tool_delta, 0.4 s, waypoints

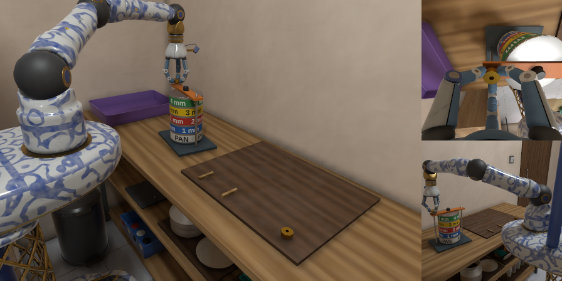R -132 303 1210, 1 100 1, -3 1 -100, 24, tips 0 -20 146, 17 9 145, -18 12 145. Base. Camera 553, 1 43 90, 100 -3 0

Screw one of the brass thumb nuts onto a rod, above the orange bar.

R499501500500500544505t500498500i503502500m497502500 B500500500
